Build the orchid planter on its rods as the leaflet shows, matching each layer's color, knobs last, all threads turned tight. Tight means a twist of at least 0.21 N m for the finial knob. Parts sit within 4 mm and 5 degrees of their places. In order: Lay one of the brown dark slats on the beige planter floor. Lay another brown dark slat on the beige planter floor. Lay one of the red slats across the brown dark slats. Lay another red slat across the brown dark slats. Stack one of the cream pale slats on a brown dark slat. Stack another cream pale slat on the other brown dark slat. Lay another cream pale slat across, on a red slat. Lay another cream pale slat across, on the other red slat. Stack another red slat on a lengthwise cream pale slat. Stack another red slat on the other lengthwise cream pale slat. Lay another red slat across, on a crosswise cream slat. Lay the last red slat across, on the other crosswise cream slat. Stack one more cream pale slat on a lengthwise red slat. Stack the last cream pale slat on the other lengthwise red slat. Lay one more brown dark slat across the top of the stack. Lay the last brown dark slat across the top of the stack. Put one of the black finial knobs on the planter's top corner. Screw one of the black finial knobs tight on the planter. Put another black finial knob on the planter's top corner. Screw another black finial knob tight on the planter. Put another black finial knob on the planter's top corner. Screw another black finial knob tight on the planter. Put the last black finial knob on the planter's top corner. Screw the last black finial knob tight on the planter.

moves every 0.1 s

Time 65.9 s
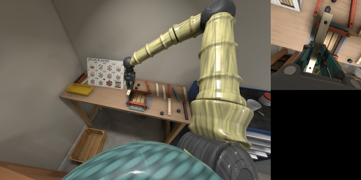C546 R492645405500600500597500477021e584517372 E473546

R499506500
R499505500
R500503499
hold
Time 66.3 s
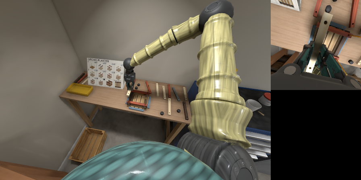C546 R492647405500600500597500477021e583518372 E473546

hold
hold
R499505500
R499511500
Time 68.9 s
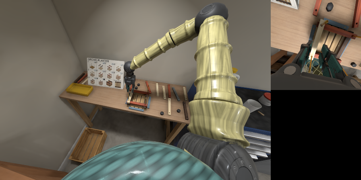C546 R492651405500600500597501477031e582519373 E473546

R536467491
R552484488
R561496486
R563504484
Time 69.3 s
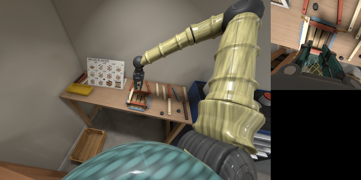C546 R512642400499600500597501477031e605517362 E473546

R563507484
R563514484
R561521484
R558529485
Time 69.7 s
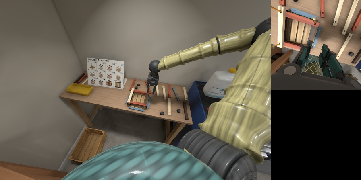C546 R539647393499600500597501477031e632528348 E473546

R555533487e544535470
R551537487e538533471
R548539487500501499500e526517476
R547539487e498478492
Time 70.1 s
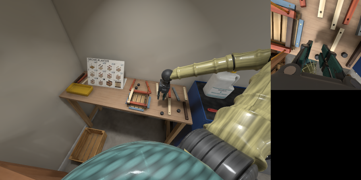C546 R558661388499600500597501477031e649541335 E473546

R546537488e476452507
R539531489e469455514
R530523491e472469515
R521515493e479481512
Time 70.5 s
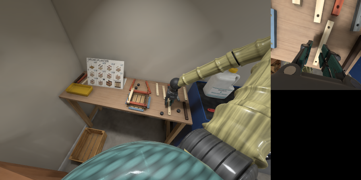C546 R577677382499600500597501477031e638524338 E473546

R513509495e487490508
R507505498e494497504
hold
hold
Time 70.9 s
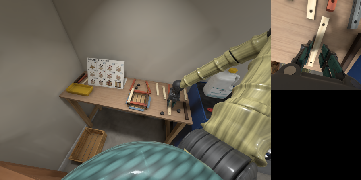C546 R582680382500600500597500476031e635521341 E473546

hold
hold
hold
R497498499
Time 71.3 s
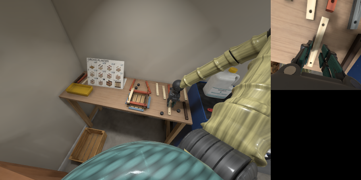C546 R582680382500600500597500477031e635521341 E473546

R497498499
R499499499
hold
hold
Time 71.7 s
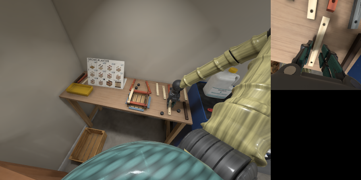C546 R582680382500600500597500477031e635521341 E473546

hold
hold
hold
hold
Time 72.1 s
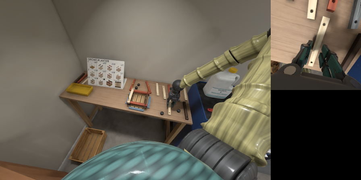C546 R582679382500600500597500477031e635521342 E473546

hold
hold
R500500500
R501500500
hold
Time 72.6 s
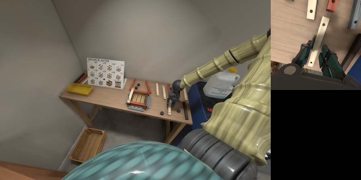C546 R582680382500600500597500477031e635521341 E473546

hold
hold
hold
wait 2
R500506498
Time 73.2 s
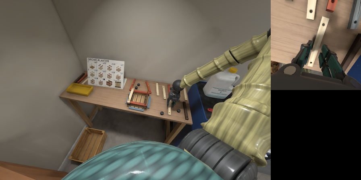C546 R582680382500600500597500477031e635521341 E473546

R500511497
R500514497
R500514499
R499510500
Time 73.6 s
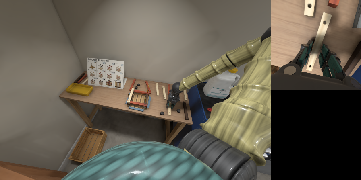C546 R582686381500600500597500476031e636526343 E473546

R499505500
hold
R500500499
hold
hold
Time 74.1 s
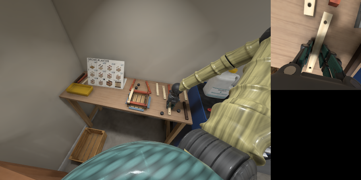C546 R582687381500600500597500476031e636528344 E473546

R499500499500500499469
hold
R499499500500500500500
R500499500
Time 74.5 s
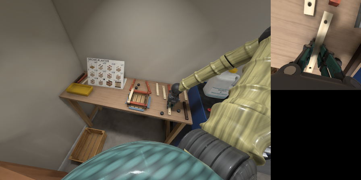C546 R582687381501600500597499477021e636528344 E473546

hold
hold
R499497500
R499492500
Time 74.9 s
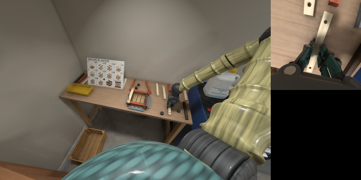C546 R582687381500600500597500476021e636527344 E473546

R498484500
R495475500
R485467503e494477492
R472464506
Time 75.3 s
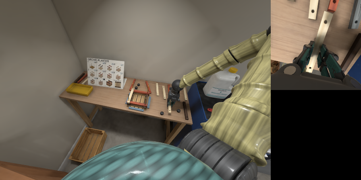C546 R579677382500600500597500476021e634519341 E473546

R462462510
R457460511
R456459512
R455458512
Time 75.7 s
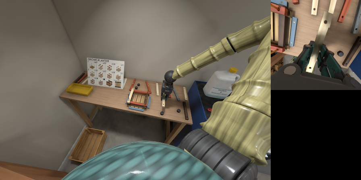C546 R562660387501600500597499477021e627510342 E473546

R456461511
R456465511
R459474511
R464484510
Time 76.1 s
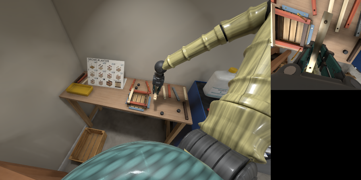C546 R543645392501600500597499477021e617504346 E473546

R473493507
R481497505
R490499502
R496500500
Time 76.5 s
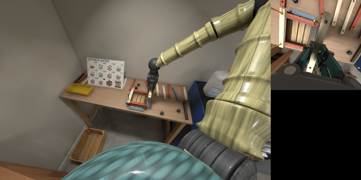C546 R535643394500600500597500476021e611503350 E473546

hold
hold
hold
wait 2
R494499500e492496503
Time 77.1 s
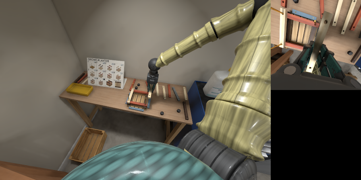C546 R535643394500600500597500476021e611503350 E473546

R489500501
R486501502
R487503501
R490503501
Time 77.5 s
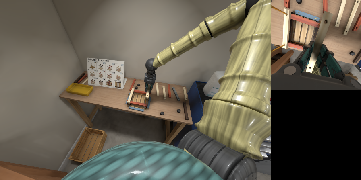C546 R530644395500600500597500476021e606502353 E473546

R494503500
R497504500
R499505500
R500506500
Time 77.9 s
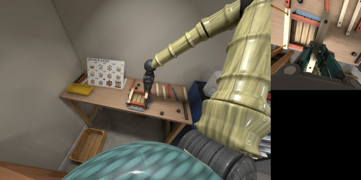C546 R528646395500600500597500477021e603503355 E473546

R500505500
R500503499
hold
hold
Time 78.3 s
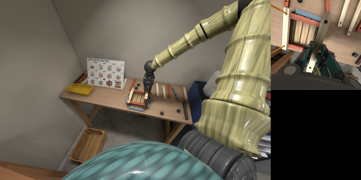C546 R528647395500600500597500476021e603504355 E473546

R499499500
R499500500
R499505500
R500511499
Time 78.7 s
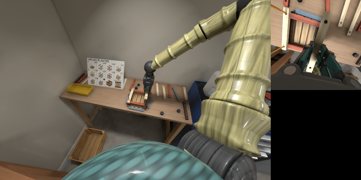C546 R528649395500600500597500476021e602505356 E473546

R500520500
R499528500
R499533500e482513517
R500532499
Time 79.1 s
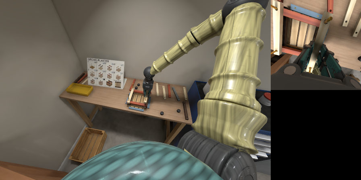C546 R528662395500600500597500476021e597509362 E473546

R500529499
R500525499
R499517499
R499509499
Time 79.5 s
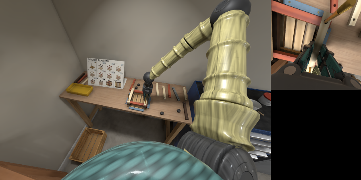C546 R528671395500600500597500476021e592515367 E473546

R499503499
R500501499500499500510
hold
hold
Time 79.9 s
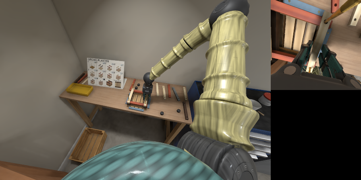C546 R528672395500600500597500477031e592516368 E473546

hold
hold
hold
R500494499
R500488500
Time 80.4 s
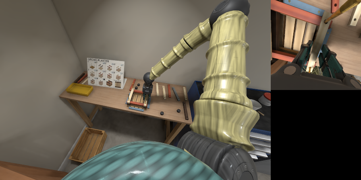C546 R528671395500600500597500477031e593515367 E473546

R499478500
R499468500
R500455499e517476478
R502448501
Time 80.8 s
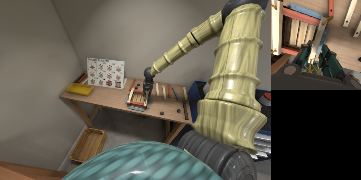C546 R528658395500600500597500477031e598509361 E473546

R509452511
R518465523500499499500
R529485537500498499500
R536503546499497500500e522520499
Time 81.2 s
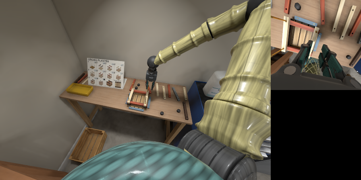C546 R534642402500600501598500478031e611506353 E473546

R536521546499497500500e514527508
R532533541500497499500
R529542537501496499500
R526547533501496499500
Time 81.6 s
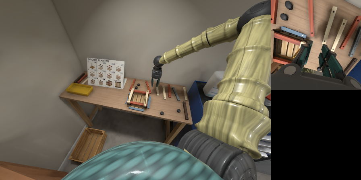C546 R549652420500600499599500483031e615519357 E473546

R524548530501497500500e496533519
R522545527501497500500
R518537523
R515530518502498500500
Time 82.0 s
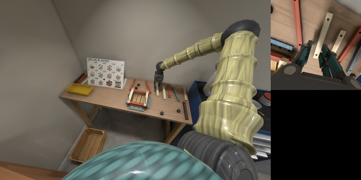C546 R560674434500600498599500488031e613534365 E473546

R510520512
R506512506501499500500
R502505503
hold
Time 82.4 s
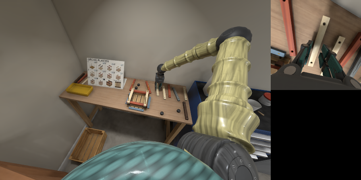C546 R563680438500600499599500490031e613539367 E473546

hold
hold
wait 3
R501504499
R502509498
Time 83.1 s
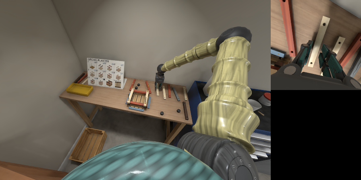C546 R563680438500600500599500490031e613539367 E473546

R501513498
R500514499
R499510500e494503504
R499505499
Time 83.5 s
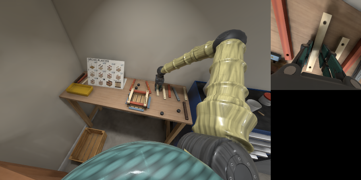C546 R564686438500600500599500489031e611542369 E473546

hold
R500500499
hold
hold
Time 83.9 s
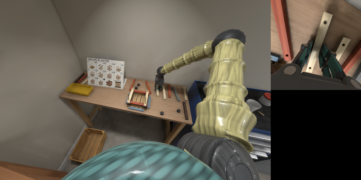C546 R564687438500600500599500489031e611542369 E473546

R499499499500500500469
R499499499
hold
hold
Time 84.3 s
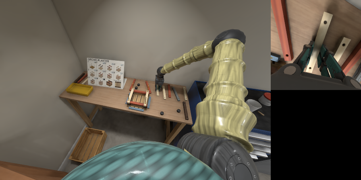C546 R564687438500600500599500489021e611542369 E473546

R500499500
R500495500
R499488499
R498478498
R496468498
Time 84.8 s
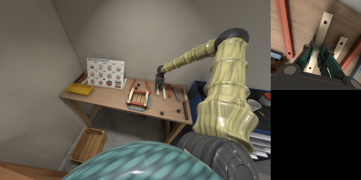C546 R564682437500600500599500489021e613539367 E473546

R491457496e506476488
R485449493e503470487
R481444492
R477443490
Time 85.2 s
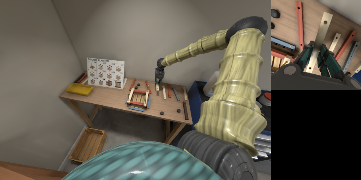C546 R558662435500600501599500490021e616528361 E473546

R472451487499504499500
R469462485499510499500
R471476487499518500500e481474498
R475486489500525500500
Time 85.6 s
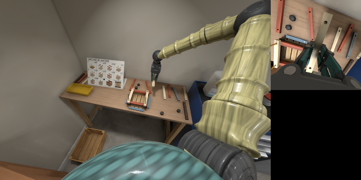C546 R546645430500600500597500475021e611516358 E473546

R478492489500528500500
R479494490500528500500
R479496490500528500500
R478498489500528500500e473482503
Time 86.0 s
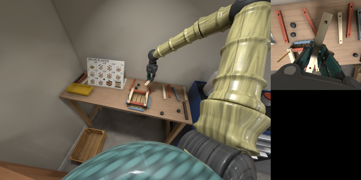C546 R537642426501600500578500437021e601508359 E473546

R478499488500528500500e470482502
R477499489500528501500e470483502
R477499489500528501500e469484501
R478499489500528500500
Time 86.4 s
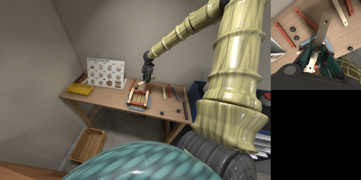C546 R527642421500600500545500411021e587500360 E473546

R478499489500528500500
R478499489500527500500
R479499489500526500500e466485498
R481499490500525500500e466486497
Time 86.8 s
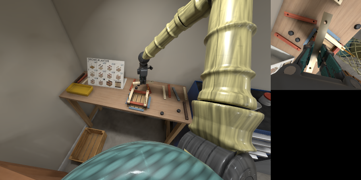C546 R518642417500600500505500400021e573494360 E473546

R483499492500521500500e471489497
R487500493500516500500
R492501496500511500500
R496502498500507500500
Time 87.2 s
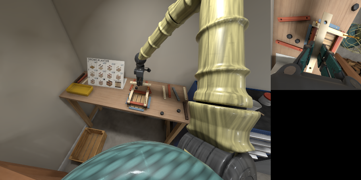C546 R512642414500600499481500402021e563490359 E473546

hold
hold
hold
hold
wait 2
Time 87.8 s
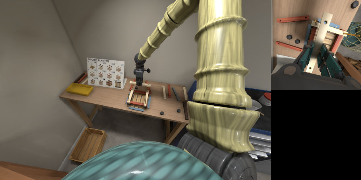C546 R512643414500600499477500403021e561490359 E473546

R501500504
R502500509
R502501512
R502502512
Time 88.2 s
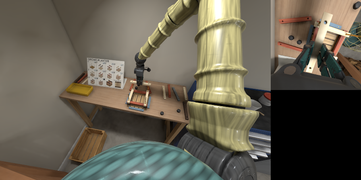C546 R512643417500600499477499403021e563492361 E473546

R501503509501500500500
R500503505
R500504501
R500505500
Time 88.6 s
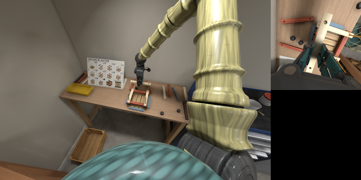C546 R513645420500600500477500403021e563494362 E473546

R500506500
R500506499
R499504499
hold
